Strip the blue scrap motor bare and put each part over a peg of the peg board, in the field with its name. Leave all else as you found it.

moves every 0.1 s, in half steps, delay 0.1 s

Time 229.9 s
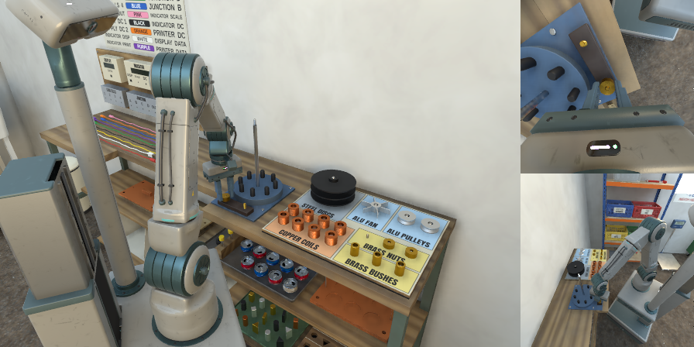C530 R465660498501600500427500431027e459547429

R499500502499388502500
R499500502499388502500
R499500502499386502500
R497500501499386502500
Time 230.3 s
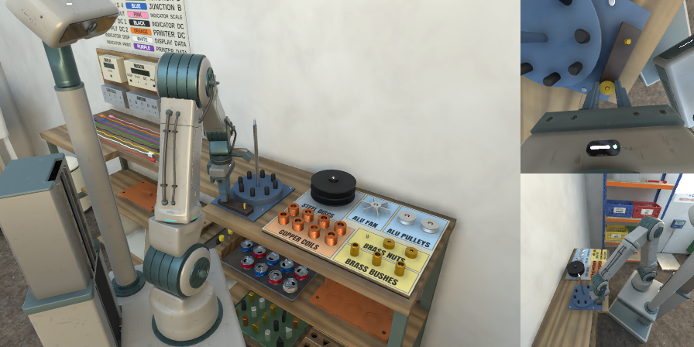C530 R465660498501600500492500400027e461547429

R497500501499388502500
R497500501499388502500
R497500501499386502500e511502501
R498500499499394502513
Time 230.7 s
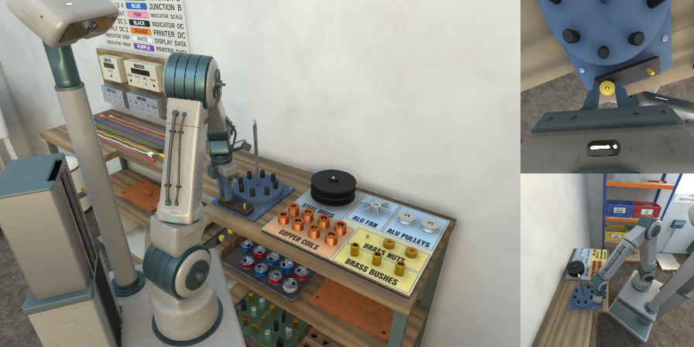C530 R465660498501600500568500427027e464548428

R498500499499426502500
R500500500499470502500
R500500500500534500500
R500500500500586500500
